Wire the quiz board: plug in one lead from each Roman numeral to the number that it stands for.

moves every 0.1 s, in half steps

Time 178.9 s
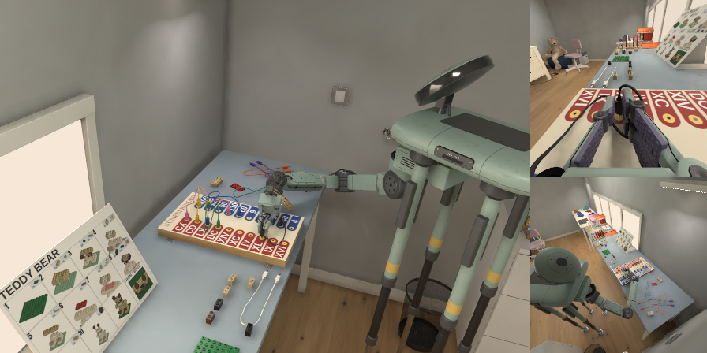C528 R515726575481526405402504521011e607727673

R499516498
R499518498506500500500
R499522498
R499526498
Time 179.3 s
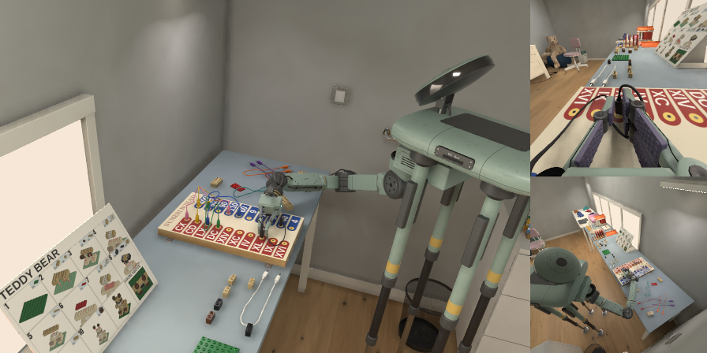C528 R515727575480527406402503521011e607727673

R499528496508498498500
R499528496
R498532494509500495500
R498538494509500495500
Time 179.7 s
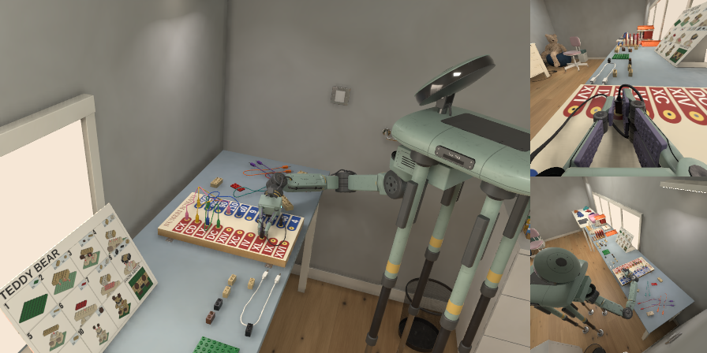C528 R516728575480527406402503522011e607727673

R498540492
R497502499499500498500
hold
hold
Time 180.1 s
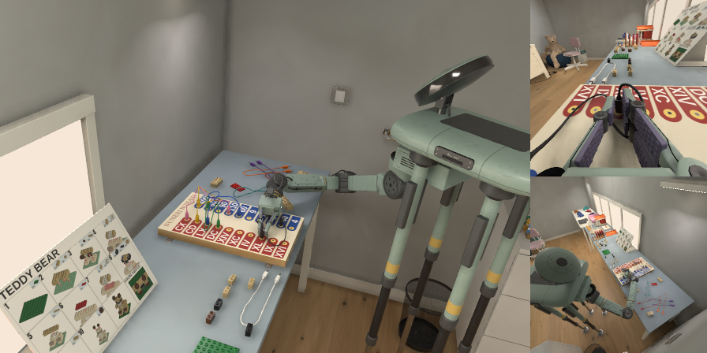C528 R515729575480527406402504521011e607727673

R499502496502500499500
hold
hold
R499502496
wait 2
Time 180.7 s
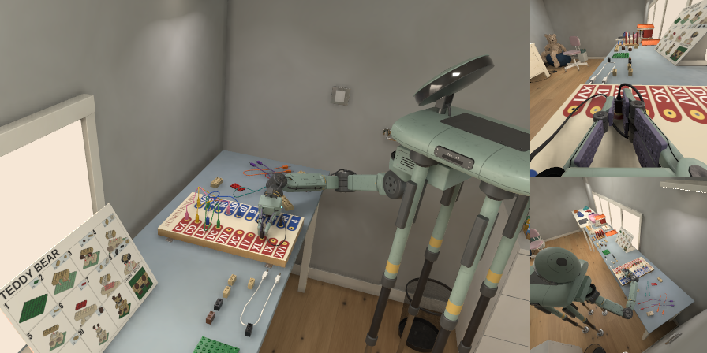C528 R515729575480528406402504522011e607727673

R499504496502498499500
R499508496
R499514496504500499500
R498518494
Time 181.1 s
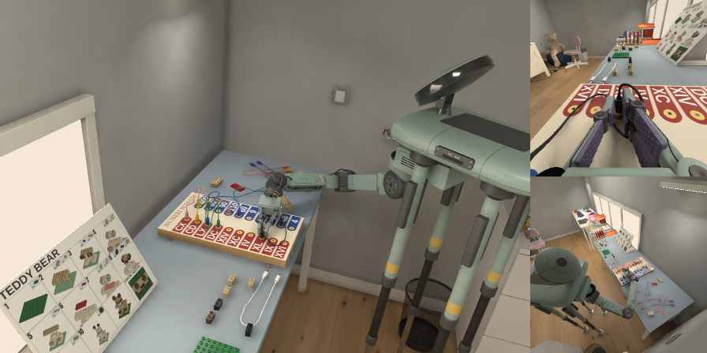C528 R515729575481528406402503521011e607726673

R498524494506500498500
R498528494
R498534494
R498538492509500495500
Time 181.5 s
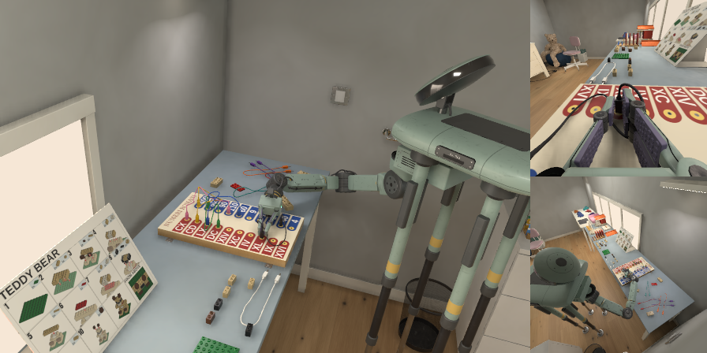C528 R516729575480527406402503521011e607727673

R498544492
R498548492513498494500
R497504499501498497500
R497504497503498497500
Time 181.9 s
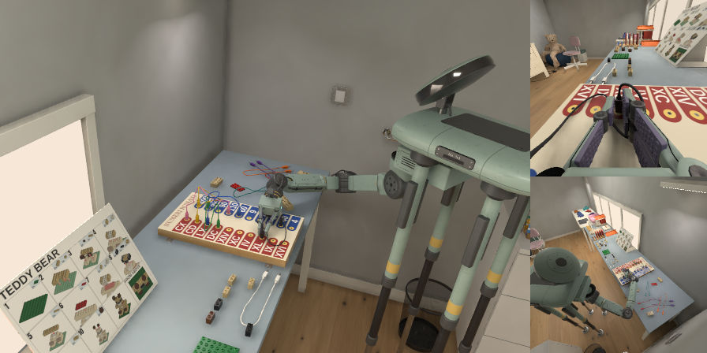C528 R515729575480527406402503521011e607727673

hold
hold
hold
hold
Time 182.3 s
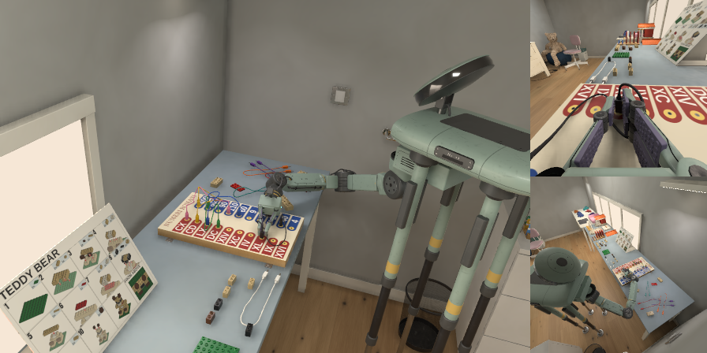C528 R515729575481528406402503521011e607726673

R499504496503500497500
hold
hold
R500500500500500500500
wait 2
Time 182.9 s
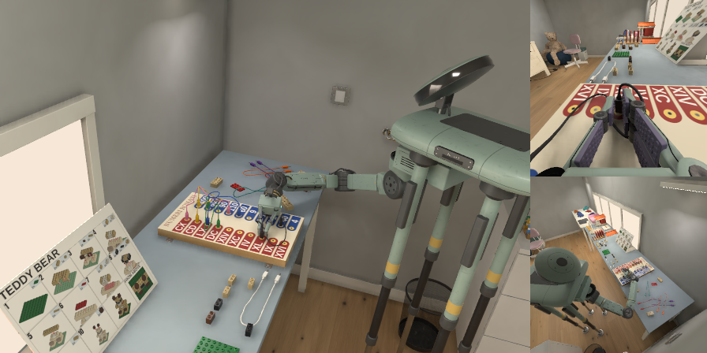C528 R515729575481529406402504521011e606726673

hold
R500500500500500500514
hold
hold
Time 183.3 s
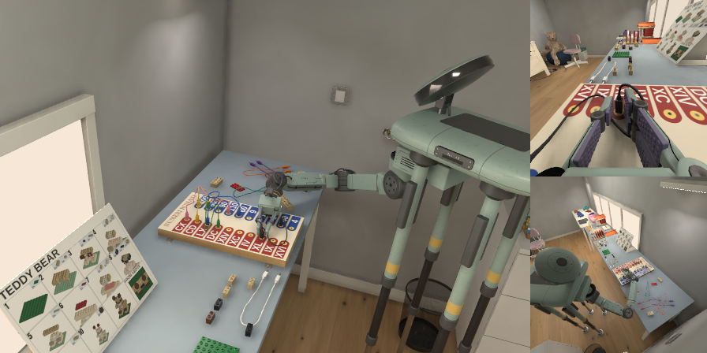C528 R515728575481529406402503521021e606726673

hold
hold
R501492510502500499500
R505478522503500497500
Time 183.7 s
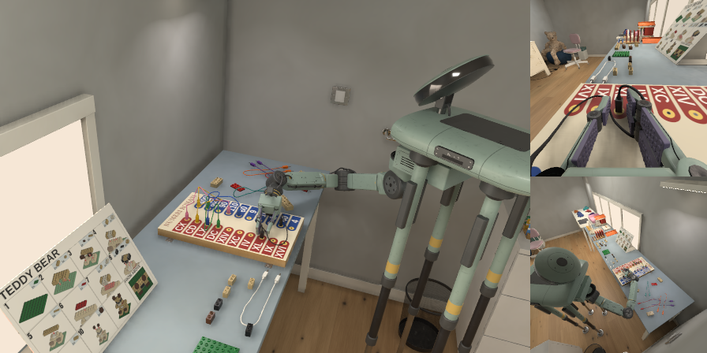C528 R516728576481530406402504521025e606725674

R507454544508504493500
R511434562518508490500
R509414575523512487500
R504400579527514485500
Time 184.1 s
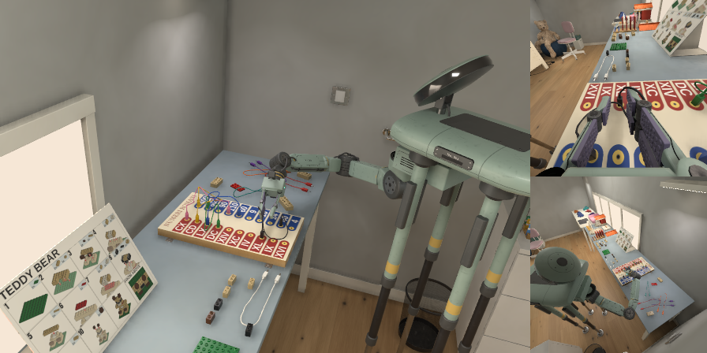C528 R518714588480545413404509527025e608709681

R503406585529514485500
R504432580530512482500
R504454587529512480500
R503468597530512482500
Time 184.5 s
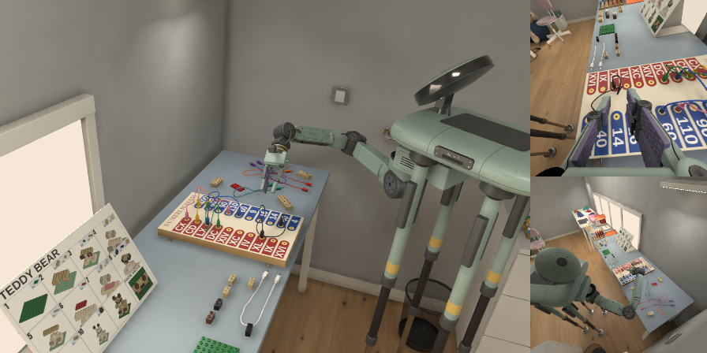C528 R519700607480566427409514539025e611685686

R504484601530512482500
R504494599530512482500
R504496601532512482500
R504498601532512482500
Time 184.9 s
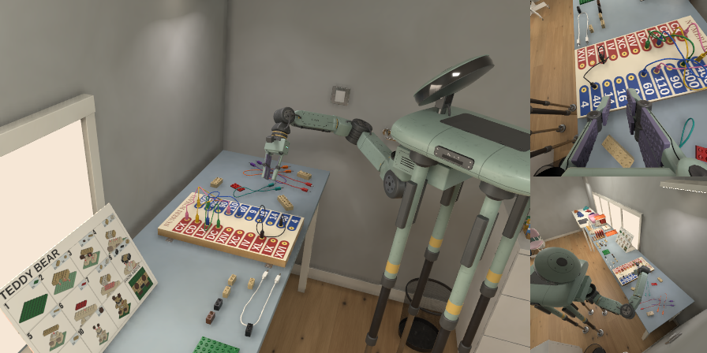C528 R520698628484582445415516550025e615671686

R502498602531512480500
R501500598531512480500
R501500598532512482500
R504500599532512482500
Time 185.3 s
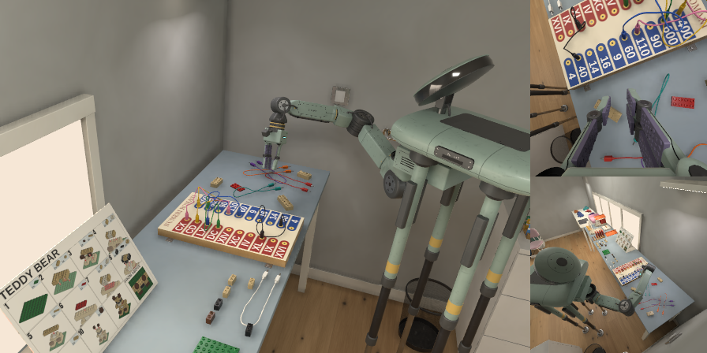C528 R521698649492594466422515561025e614660682

R502508602532512482500
R502518600532512482500
R502538594532512482500
R502558585532512482500
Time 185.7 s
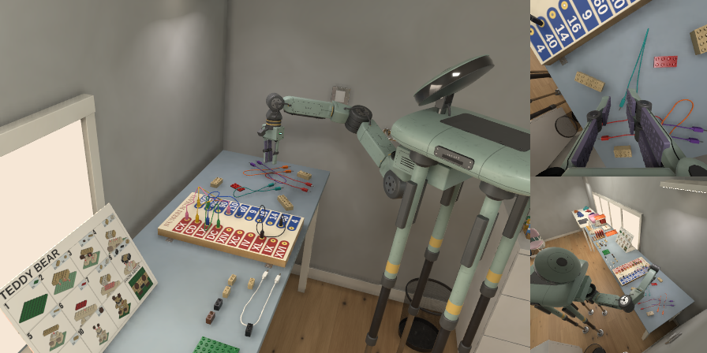C528 R522703669503599488430511571025e610654679

R500578573534510481500
R499586559534510481500
R499586538532512482500
R498580521529510485500
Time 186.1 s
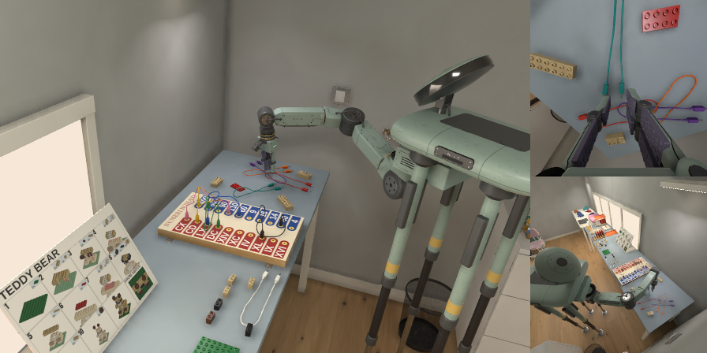C528 R522719681517598509438503578025e603656677

R497564509522506489500
R499544503511502495500
R499526498
R500512500502500499500
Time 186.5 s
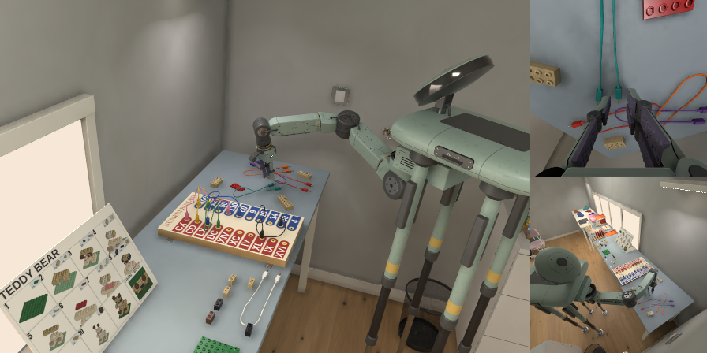C528 R522727681521597516439500579025e599659675

R500506500
Re499492496
hold
hold
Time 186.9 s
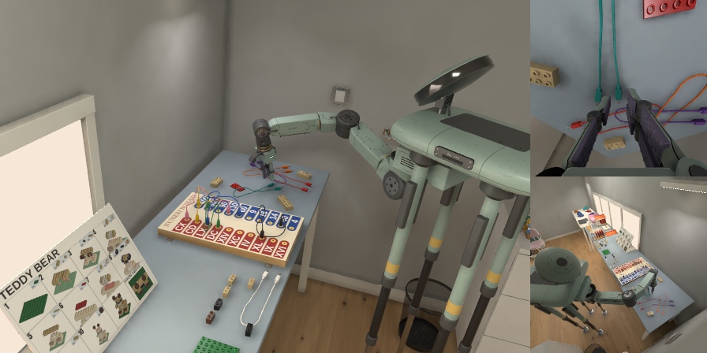C528 R522728681521596516439500579025e598658675

R500520500498498501500
R500542500499498503500
R500546500
R500536500
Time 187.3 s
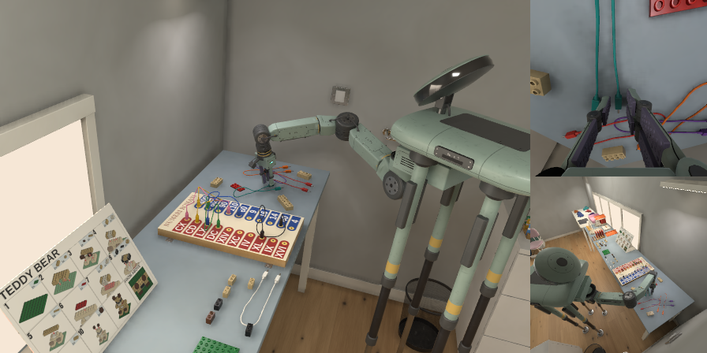C528 R522735681520597516438500579025e599662676

R500522500
R500512500
R500504500
hold
R500500500500500500474
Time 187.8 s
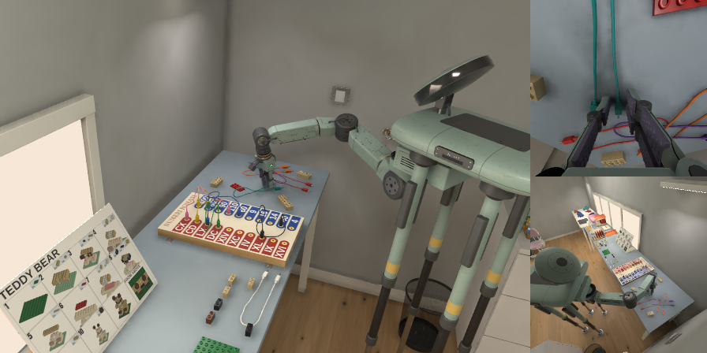C528 R522738681520597516438500579025e598663676

hold
hold
hold
hold
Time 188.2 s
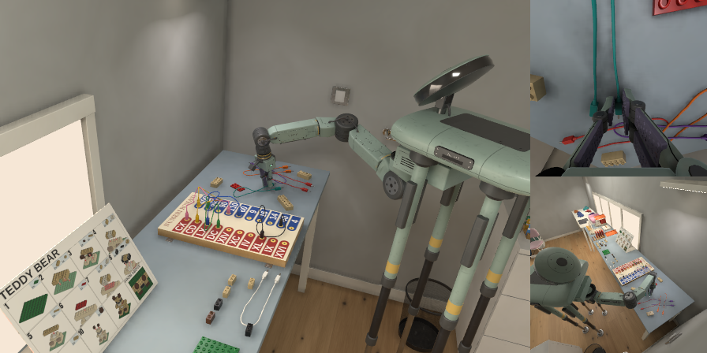C528 R522738681520597516438500579012e598663676

hold
hold
hold
R500498500
